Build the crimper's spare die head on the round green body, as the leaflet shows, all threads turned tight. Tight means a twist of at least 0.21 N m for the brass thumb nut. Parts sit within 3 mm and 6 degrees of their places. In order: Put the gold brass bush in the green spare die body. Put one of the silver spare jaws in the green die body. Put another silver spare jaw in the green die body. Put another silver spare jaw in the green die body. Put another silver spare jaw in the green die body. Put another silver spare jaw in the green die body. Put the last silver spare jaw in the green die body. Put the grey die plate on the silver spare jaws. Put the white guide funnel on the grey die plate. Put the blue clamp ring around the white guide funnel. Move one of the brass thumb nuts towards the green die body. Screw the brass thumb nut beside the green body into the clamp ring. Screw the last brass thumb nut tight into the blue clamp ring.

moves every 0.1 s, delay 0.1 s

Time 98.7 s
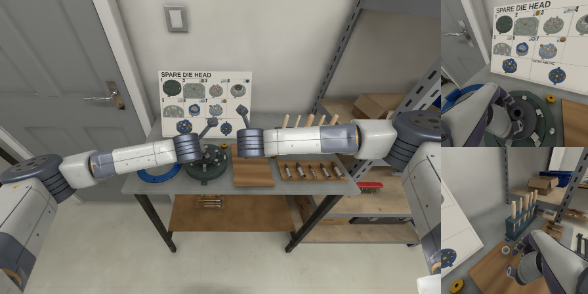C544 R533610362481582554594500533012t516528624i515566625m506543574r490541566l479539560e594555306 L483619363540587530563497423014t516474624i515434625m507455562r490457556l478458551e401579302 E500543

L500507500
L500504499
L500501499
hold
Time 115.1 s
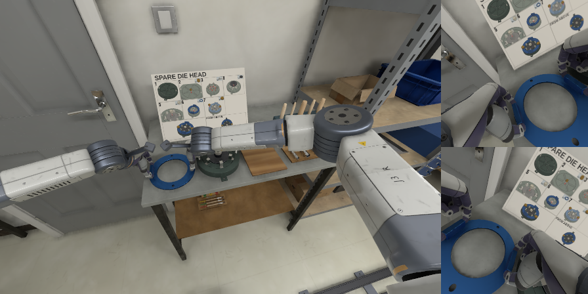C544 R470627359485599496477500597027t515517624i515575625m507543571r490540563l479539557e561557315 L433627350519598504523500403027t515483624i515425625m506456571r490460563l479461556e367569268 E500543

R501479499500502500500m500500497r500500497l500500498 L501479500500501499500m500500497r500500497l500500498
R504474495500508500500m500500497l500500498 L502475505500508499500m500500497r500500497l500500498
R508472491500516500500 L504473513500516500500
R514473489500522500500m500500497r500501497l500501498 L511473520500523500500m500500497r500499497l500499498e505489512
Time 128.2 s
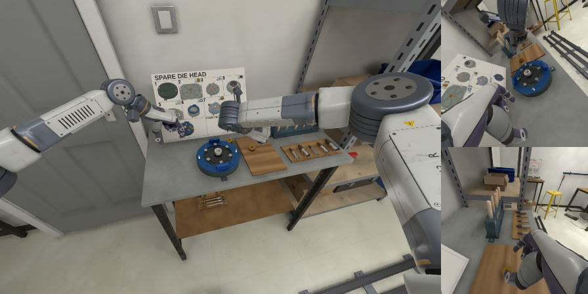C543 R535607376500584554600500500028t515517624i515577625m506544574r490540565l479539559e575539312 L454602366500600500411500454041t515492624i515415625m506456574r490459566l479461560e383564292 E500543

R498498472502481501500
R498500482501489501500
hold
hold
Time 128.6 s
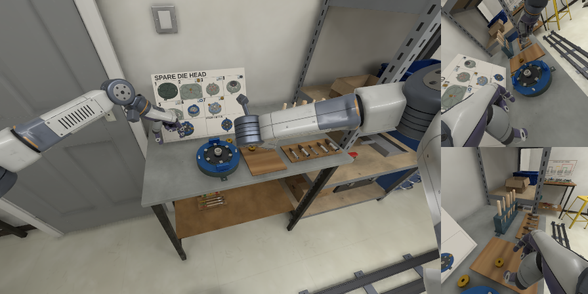C543 R533604366484582555596500529028t515517624i515577625m506544574r490540566l479539559e587535306 L454602366500600500411500454041t515492624i515415625m506456574r490459566l479461560e383564292 E500543

R499500500500500500500
hold
hold
B500499499
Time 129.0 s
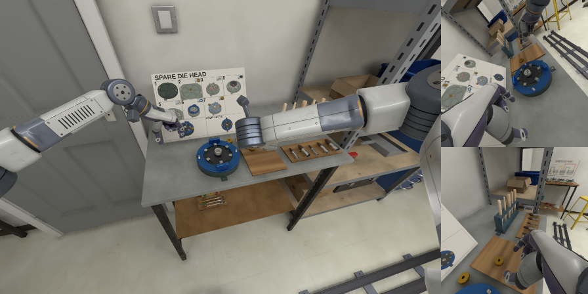C543 R533605365483582555596500530028t515517624i515577625m506544574r490540566l479539559e588535306 L454602366500600500411500454041t515492624i515415625m506456574r490459566l479461560e384564292 E500543

B502492490
B505480473
B508468454
B512459442
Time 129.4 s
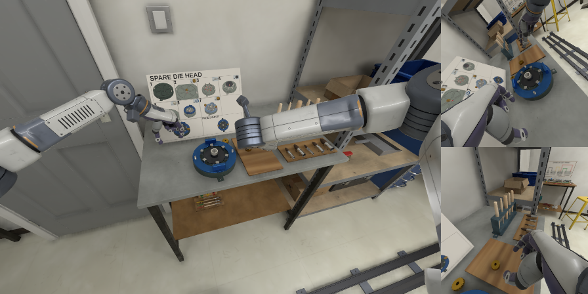C543 R534604365484582555596499530028t515517624i515577625m506544574r490540566l479539559e590535307 L454602366501600500411501454041t515492624i515415625m506456574r490459566l479461560e386564293 E500543

B514457439
R502501501 B514462445
B512472458
B507485477
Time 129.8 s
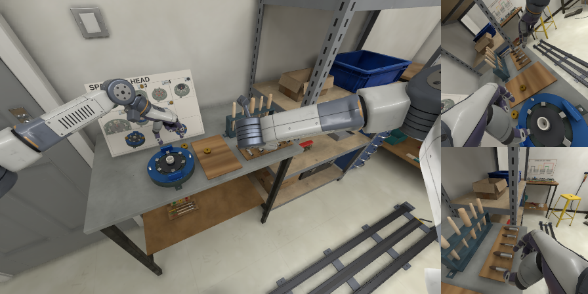C544 R533605365483582555596501530028t515517624i515577625m506544574r490540566l479539559e586535305 L453602366500600500411499455041t515492624i515415625m506456574r490459566l479461560e382564292 E500543

hold
hold
hold
hold
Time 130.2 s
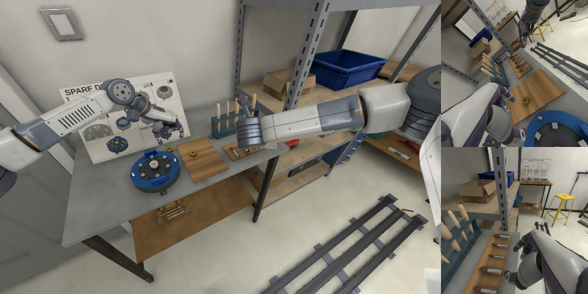C543 R533605365483582555595500530028t515517624i515577625m506544574r490540566l479539559e588535306 L454602366500600500411500454041t515492624i515415625m506456574r490459566l479461560e384564292 E500543

hold
hold
hold
hold
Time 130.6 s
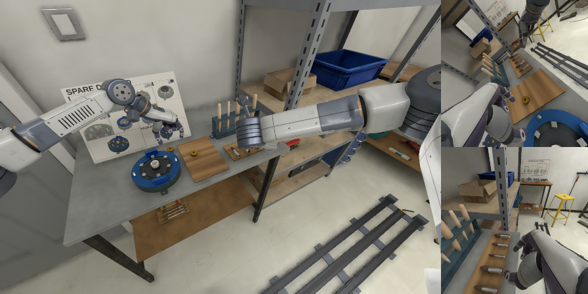C544 R533605365483582555596500530028t515517624i515577625m506544574r490540566l479539559e587535306 L454602366500600500411500454041t515492624i515415625m506456574r490459566l479461560e383564292 E500543

hold
hold
hold
Lt500501500i500499500m500500501
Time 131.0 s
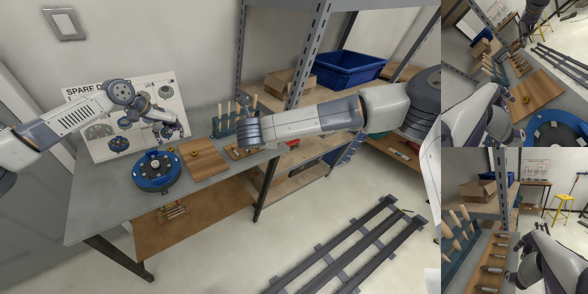C543 R533605365483582555596500530028t515517624i515577625m506544574r490540566l479539559e588535306 L454602366500600500411500454041t515492624i515415625m506456574r490459566l479461560e383564292 E500543

Lt500505501i502493501m499499514
Lt500513500i505489501m498487535
Lt500517499i506483499m499456547
Lt500515498i506489499m501446536
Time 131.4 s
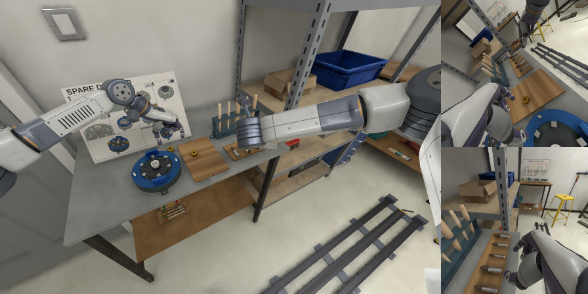C543 R533605365483582555596500530028t515517624i515577625m506544574r490540566l479539559e588535306 L454602366500600500411500454051t515497625i517408626m505455589r490459566l479461560e384564292 E500543

Li505491498m502452516
Li503497499m502474502
Lm500488500
Lt500499500i500501500m500501500
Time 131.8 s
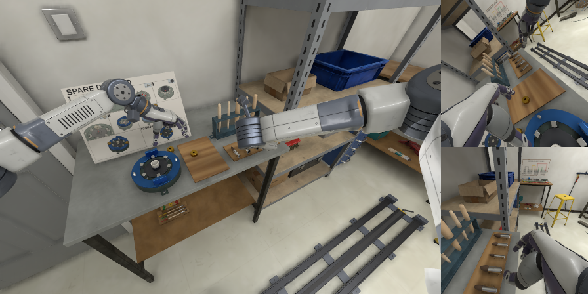C543 R533605365483582555596500530028t515517624i515577625m506544574r490540566l479539559e588535306 L454602366500600500411500454096t515512623i524395625m506398625r490459566l479461560e384564292 E500543

L505505502t500487501i500512501m500512500
L512514506t500484501i500515501m500512500
L521524510t500485501i500513500m500512500
L527531513t500487500i500511500m500512500
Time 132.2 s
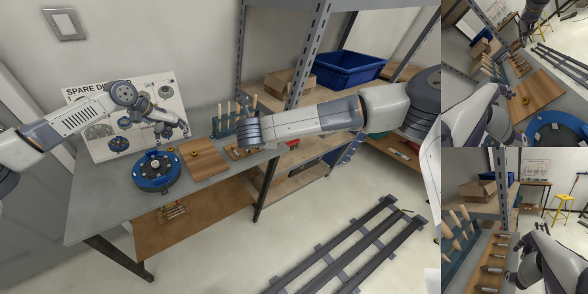C543 R533605365483582555596500530028t515517624i515577625m506544574r490540566l479539559e588535306 L456604367500600500411500454081t515502624i524405626m506405625r490459566l479461560e385565294 E500543

L529533513t500486500i500512500m500512500
L527532512t500487500i500512500m500512500
L522526510t500498500i500501500m500501500
L517520509t500493499i500503500m500504499r500500498l500499499
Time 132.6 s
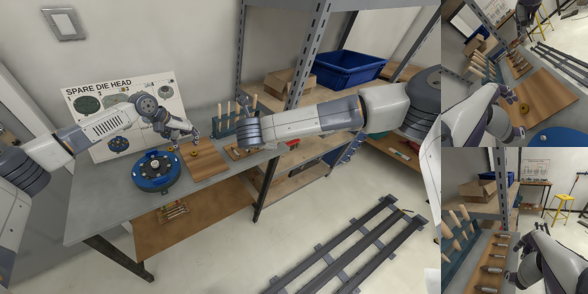C544 R533605365483582555596500529028t515517624i515577625m506544574r490540566l479539559e587535306 L466617372500600499411500455051t515485624i524420625m506419625r490459566l479461560e393571299 E500543

L511513506t500501500m500501500r500501500l500499500
L506506502t500493499i500507499m500506499r500500499l500500499
L501501500t500500501i500503500m500504500r500500501l500500501
Lt500494500i500503500r500500499l500500499
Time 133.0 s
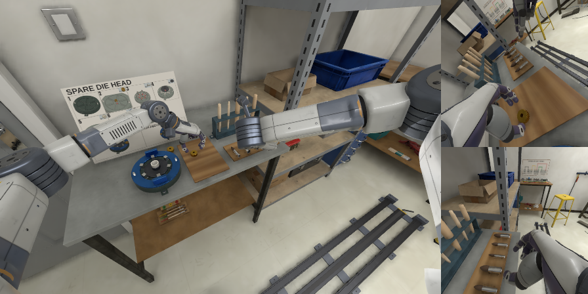C544 R533605365483582555596500529028t515517624i515577625m506544574r490540566l479539559e587535306 L471623374500600500411500454045t515482624i524423625m506422625r490460566l479461559e398574302 E500543

Lt500501500i500499500m500499500r500500501l500500501
L500501500m500500501
L500506500i500499500
L499511500m500501500e500501500
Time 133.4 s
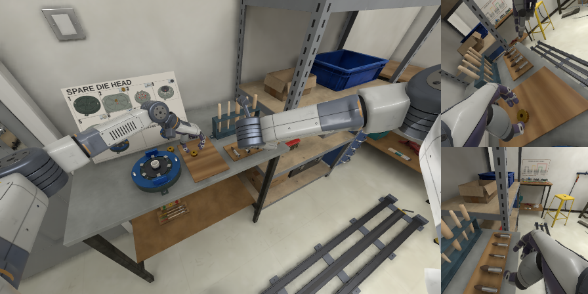C543 R533605365483582555596500530028t515517624i515577625m506544574r490540566l479539559e588535306 L471623374500600500411500454041t515480624i524425625m506424625r490460566l479461560e398574302 E500543

L499512500
L500511501
L500508500
L500506500
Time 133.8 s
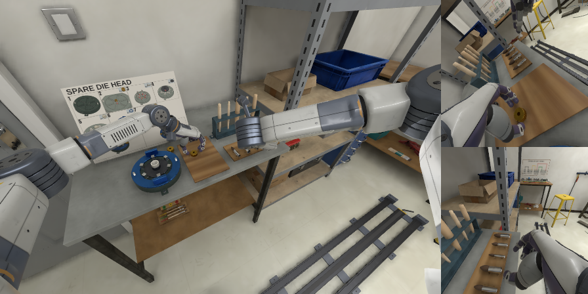C543 R533605365483582555596500530028t515517624i515577625m506544574r490540566l479539559e588535306 L471627374500600500411500454041t515481624i524424625m506425625r490460566l478461560e398575302 E500543

hold
hold
Li500501500m500501500
Lt500496500i500505500m500504500
hold
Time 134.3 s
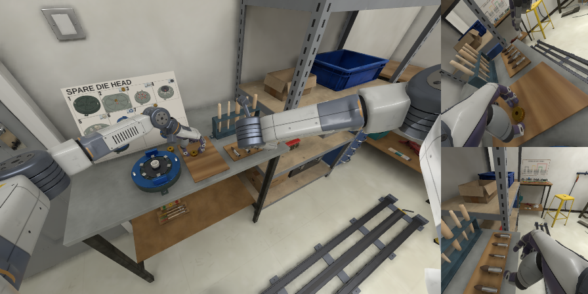C543 R533604365483582555596500530028t515517624i515577625m506544574r490540566l479539559e588535306 L471628374500600500411500454041t515481624i524424625m506425625r490460566l479461560e398576302 E500543

Li500505500m500504500
Lt500497500i500505500m500504500
Lt500497500m500504500
L500501500t500497500i500504500m500504500
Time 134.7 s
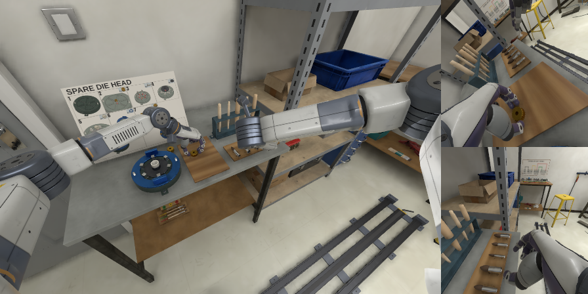C543 R533605365483582555596500530028t515517624i515577625m506544574r490540566l479539559e588535306 L471628374500600500411500454032t515477624i524431625m506430625r490460566l478461560e398576302 E500543

Lt500497500i500505500m500504500
Lt500501500m500504500
Li499500500m500504500
Li500499500m500504500
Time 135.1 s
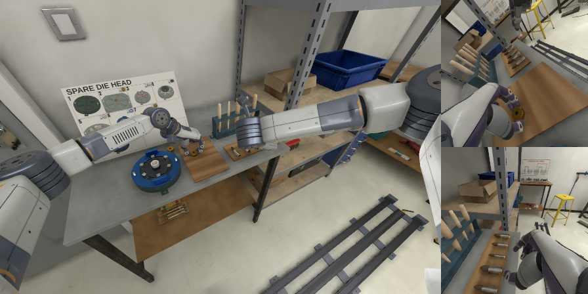C543 R533605365483582555596500530028t515517624i515577625m506544574r490540566l479539559e588535306 L471628374500600500411500454026t515476624i524435626m506435625r490460566l479461560e399576302 E500543

L500500500m500505500
Lt500496499i500503499m500501499r500500499l500500499
Lt500491499i499505499m500502499r500500497l500500497
Lt500492499m500501499l501500497
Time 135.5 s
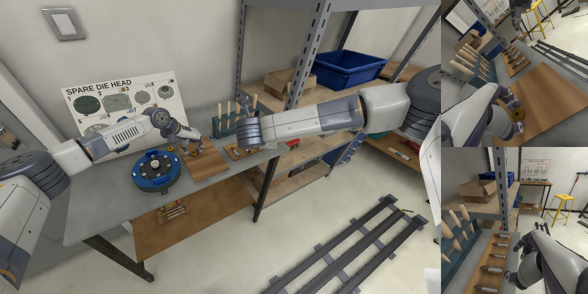C543 R533605365483582555596500530028t515517624i515577625m506544574r490540566l479539559e588535306 L471628374500600500411500454026t515477624i524435625m506438626r490460566l478461560e399576302 E500543

Lt500494499m500502499r500500497
Lt501493498i500504499m500503498r500500497l501499497
Lt501492498m500504498r500500497
Lt501491498r500500497
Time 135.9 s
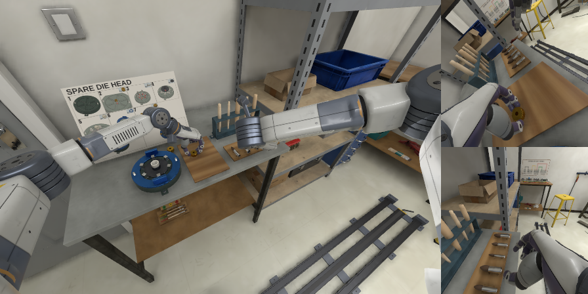C543 R533605365483582555596500530028t515517624i515577625m506544574r490540566l479539559e588535306 L471628374500600500411500454023t515475624i524436625m506437625r490460562l479460556e399576302 E500543

Li499505499m500504499r500500497l500500498
L500498500l500500498
L499489499r500499497l500500498
L497479498
L489469493l500499498
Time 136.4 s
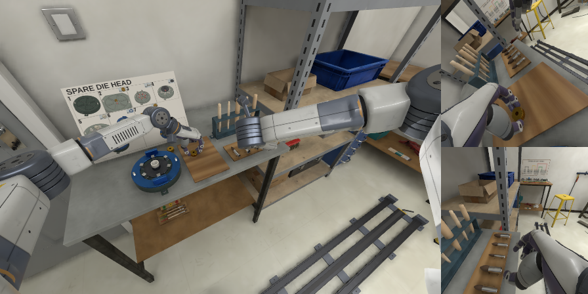C544 R533605365483582555596500530028t515517624i515577625m506544574r490540566l479539559e588535306 L471627374500600500411500454023t515475624i524436625m506437625r490460558l479460553e398575301 E500543

L480467487t501490498r499499499
L466470478t501488498i499506498m500505498
L456480471t501487497i499507498m499506498r499499499l500499499e461487470
L448489467t501487497r500499499
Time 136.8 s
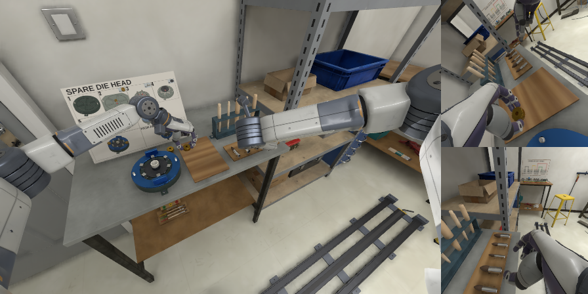C544 R533605365483582555596500530028t515517624i515577625m506544574r490540566l479539559e587535306 L464615369500600500411500454023t515475624i524436625m506437625r490458557l478459551e390570297 E500543

L447495466
L446499465
L448500467r500499500
L451501469
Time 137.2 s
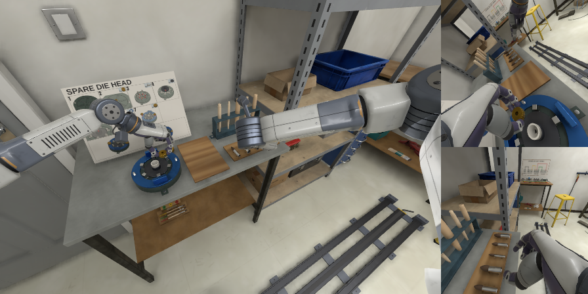C543 R533605365483582555596500530028t515517624i515577625m506544574r490540566l479539559e588535306 L443612356500600501411500454022t515475624i524436625m506438625r490458556l478458551e374568281 E500543

L457502472
L465506477
L473510483
L484514490
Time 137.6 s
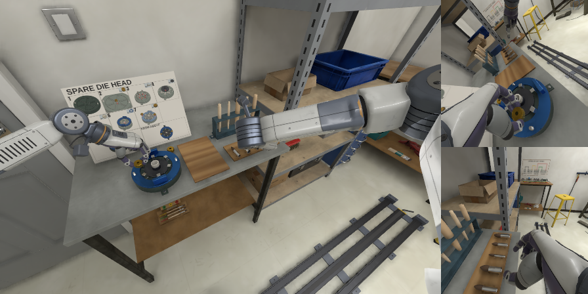C543 R533604365483582555596500530028t515517624i515577625m506544574r490540566l479539559e588535306 L425613345500600500411500454022t515475624i524436625m505438625r490457556l478458551e365566265 E500543

L493514496
L498510499
hold
hold
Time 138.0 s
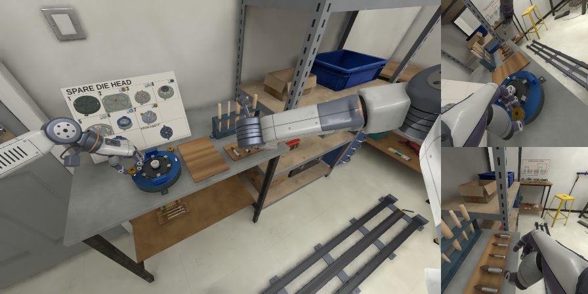C543 R533605365483582555596500530028t515517624i515577625m506544574r490540566l479539559e588535306 L421618342500600500411500454022t515475624i524436625m505438625r490457556l478458551e363566261 E500543

hold
L500500500
L500502501
L501503501
L501503500
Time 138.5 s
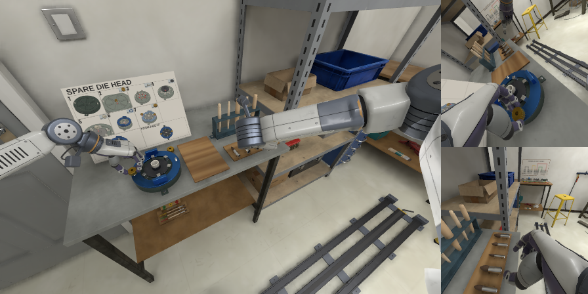C543 R533605365483582555596500530028t515517624i515577625m506544574r490540566l479539559e588535306 L421619343500600500411500454022t515475624i524436625m505438625r490457556l478458551e363566261 E500543

L500502499
Lt500487497i499508498
L500500500
hold
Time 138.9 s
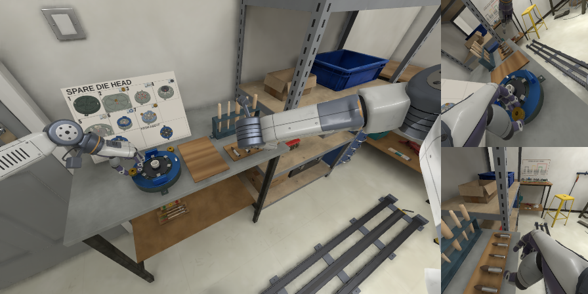C543 R533605365483582555596500530028t515517624i515577625m506544574r490540566l479539559e588535306 L421619343500600500411500454022t515475624i524437625m505438625r490457556l478458551e363567261 E500543

hold
L500501500
L500503500
L500503500500504500500
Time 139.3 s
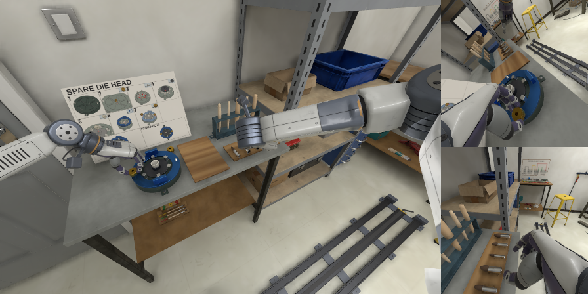C543 R533605365483582555596500530028t515517624i515577625m506544574r490540566l479539559e588535306 L421620343500600500411500454022t515475624i524437625m505438625r490457556l478458551e363567261 E500543

L500502500500510500500e503499508
L500501500500527501500
L501501500500543501500
L501501500500552500500
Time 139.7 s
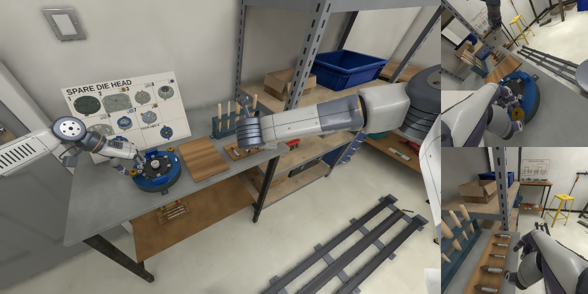C543 R533605365483582555596500530028t515517624i515577625m506544574r490540566l479539559e587535306 L421621343499600500403499477022t515475624i524437625m505438625r490457556l478458551e365567264 E500543

L501501500499554500500
L500501499499555500500e528504542
L500501499500556500500
L500501499500555501500
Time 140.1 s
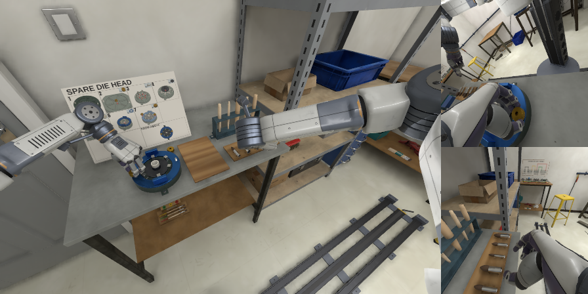C543 R533605365483582555596500529028t515517624i515577625m506544574r490540566l479539559e588535306 L421621342500600500413500549022t515475624i524437625m505438625r490457556l478458551e374571280 E500543

L500501499499551501500e527494532
L501500500499534501500
L500501500499516501500t499490498i499505498m501503499e508490510
L500501500t499496499i500502499m500501499
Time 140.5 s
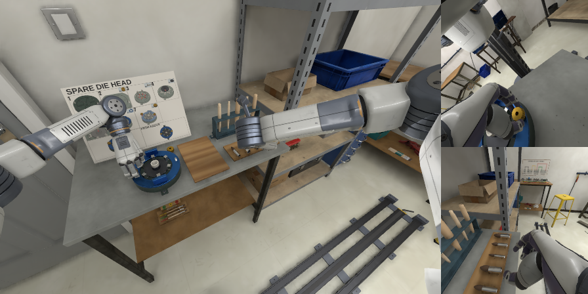C544 R533604365483582555596500529028t515517624i515577625m506544574r490540566l479539559e587535306 L421620342500600500454500589022t516475624i524437625m505438625r490457556l478458551e383569291 E500543

L500501501t500501500i500499500m500499500
L500502501t500503500i500497500m499497500
Lt500505500i500495500m500495500
Lt500513500i500484500m500484500r500502503l500502504
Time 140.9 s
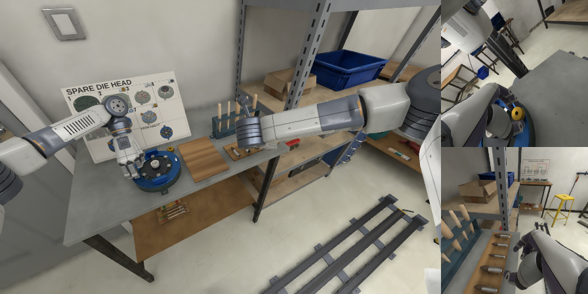C543 R533604365483582555596500530028t515517624i515577625m506544574r490540566l479539559e587535306 L421621342500600500455500589027t516477624i524435625m505436625r490457556l478458551e384567293 E500543

Lt500509500i500486500r500503504l500501503
Lt500504500i500491500m501490500r500502506l501502506
Lr500501503
Li500501500r500500502l500500503
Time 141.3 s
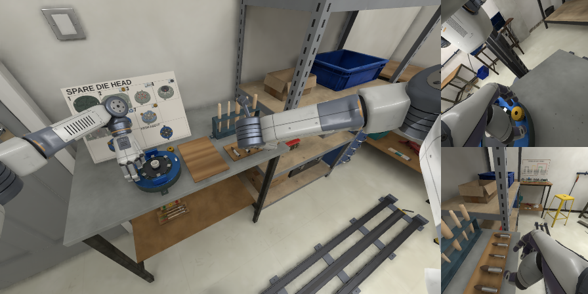C543 R533604365483582555596500530028t515517624i515577625m506544574r490540566l479539559e588535306 L421621342500600500455500589050t515486624i524421625m506421625r490460561l478460555e384568293 E500543

L502500495r500500502l500500502
L506500487l500500502
L512500486r500500502l501501502
L517500493r500500502
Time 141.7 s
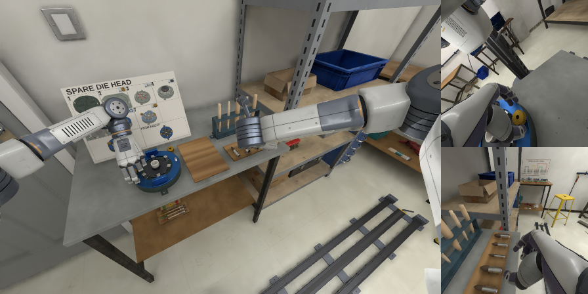C544 R533605365483582555596500530028t515517624i515577625m506544574r490540566l479539559e588535306 L422621339499600500455500589051t515488624i524422625m506421625r490460563l478460558e383568291 E500543

L519501495t499494500r500500502
L518501488t498490500r500500502
L510500479t499489500
L499499474t502490500
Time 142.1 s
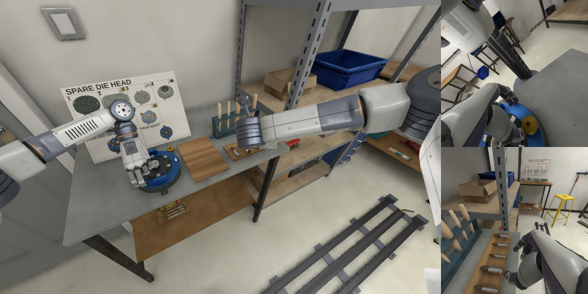C544 R533605365483582555596500530028t515517624i515577625m506544574r490540566l479539559e587535306 L429621335499600500455500589051t513487624i524422625m506421625r490460566l479461559e383569290 E500543

L487500480
L479501493t501500500
L478501506t500503500
L483500516t500504500e503495504
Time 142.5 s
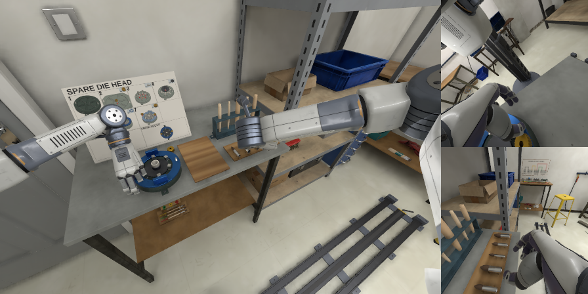C543 R533604365483582555596500530028t515517624i515577625m506544574r490540566l479539559e588535306 L424621330500600500455500589043t515480624i524422625m506421625r490460566l479461559e378569285 E500543

L492500520t500507500
L504500520t498511500
L515501517t495512500
L523500512t491510500
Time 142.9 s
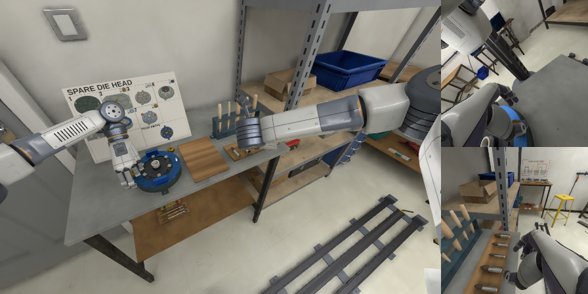C543 R533605365483582555596500530028t515517624i515577625m506544574r490540566l479539559e588535306 L421622336499600499454500589046t523482624i524422625m506421625r490460566l479461559e380568288 E500543

L525500503t489505500
L521499490t489496500
L510499480t494492500
L499499475t497493500
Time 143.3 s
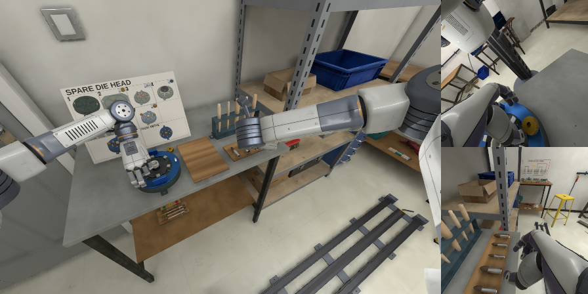C544 R533605365483582555596500529028t515517624i515577625m506544574r490540566l479539559e587535306 L429621335499600500455500589055t512492624i524422625m506421625r490460566l479461559e382569290 E500543

L488501481t499494500
L479501493t502495500
L478500506t504498500
L481500516t506502501
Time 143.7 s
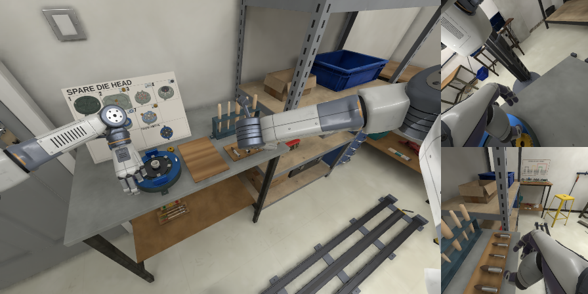C543 R533605365483582555596500530028t515517624i515577625m506544574r490540566l479539559e587535306 L424621330500600500455500589043t509480623i524422625m506421625r490460566l479461559e378569285 E500543

L490501521t506507501e508495510
L503502521t503513502e512497514
L515502518t498515502
L523501513t494514501
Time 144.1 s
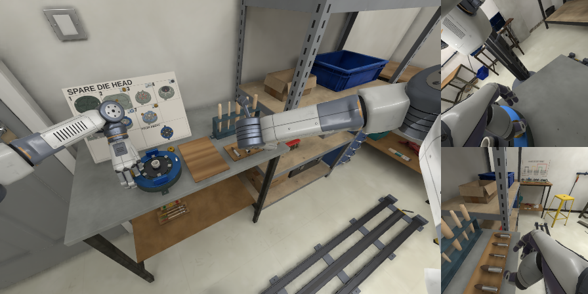C543 R534605365483582555596500530028t515517624i515577625m506544574r490540566l479539559e588535306 L422621336499600500454500589043t524479624i524422625m506421625r490460566l479461559e380568288 E500543

L524500504t488509500
L522500492t487500500
L512500480t490492500
L500499474t495491500
